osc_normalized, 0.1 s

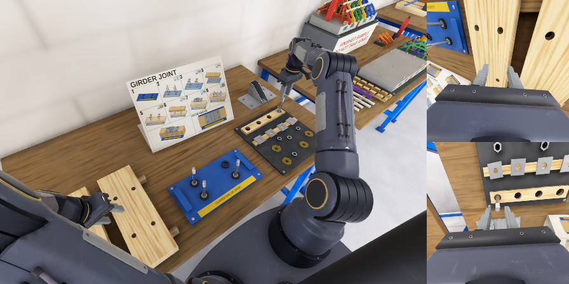R 521 -597 120, 0 0 -100, 0 100 0, 30. L 429 251 97, 11 -42 -90, 5 91 -42, 42. Base. Camera 43 192 760, 51 -41 -76, -59 -80 3

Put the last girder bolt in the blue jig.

[0.000, 0.000, -0.071, 0.000, 0.000, 0.000, 0.46, 0.000, 0.000, 0.000, 0.000, 0.000, 0.000, 0.24, 0.000, 0.000, 0.000]
